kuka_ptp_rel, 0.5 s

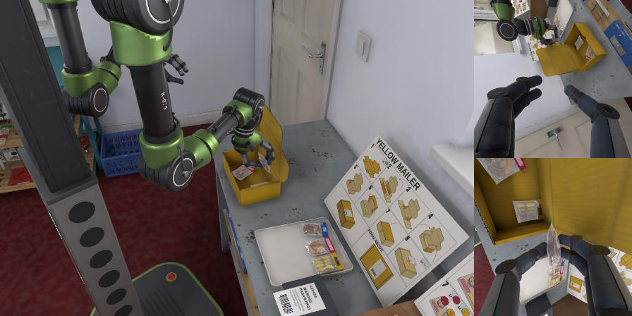R joints -18 -7 101 5 -104 39, 446 -142 171, 45 -20 -87, 82 -29 49, 12, tips 0 -14 145, 12 15 146, -12 14 147. L joints 37 -13 126 28 -111 -98, 388 236 356, 36 -83 -42, -2 44 -90, 34, tips 0 26 145, 12 -25 147, -12 -25 147. Torso joints 827. Base. Camera -201 -859 977, 47 62 -63, 79 -62 -3

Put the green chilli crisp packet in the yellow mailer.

R: PTP_REL {A1 -5.13, A2 9.91, A3 -23.37, A4 0.71, A5 14.45, A6 3.58}
R: GRIP(0.0)
L: PTP_REL {A1 0.08, A2 -0.18, A3 0.23, A4 0.02, A5 -0.02, A6 -0.07}
L: GRIP(34.3)
